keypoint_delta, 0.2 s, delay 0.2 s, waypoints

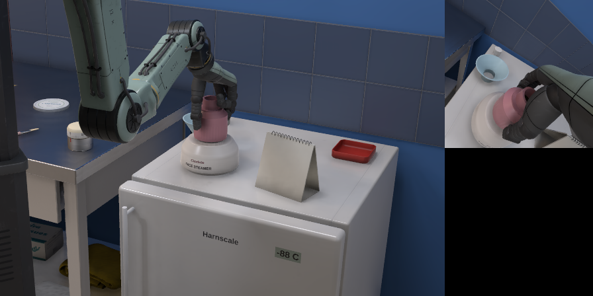R -10 601 1699, 0 100 0, 61 0 79, 86, tips 19 4 149, 31 108 150, 8 108 150, -13 49 79. Base. Camera 731, 1 37 93, 100 -3 0

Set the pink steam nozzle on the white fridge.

R499500502471500543530500453t500500500i500500500m500501500r500500500 B500500501
